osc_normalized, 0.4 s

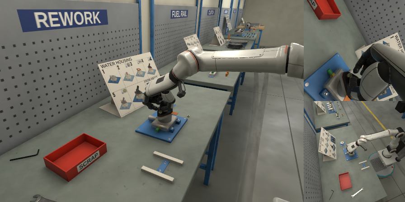R 694 -109 984, 6 -34 -94, 98 19 -1, 4, tips 24 47 155, 26 83 156, 9 62 106, -14 57 94, -30 55 85. Base. Camera 349 588 1396, 44 -79 -43, -88 -48 0

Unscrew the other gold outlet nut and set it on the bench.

[-0.125, 0.023, 0.002, 0.000, 0.000, 0.000, 0.97, 0.001, 0.006, 0.002, -0.001, 0.009, 0.003, 0.000, 0.000, 0.000, 0.000, 0.000, 0.000, 0.000, 0.000, 0.000, 0.002, -0.001, 0.000]
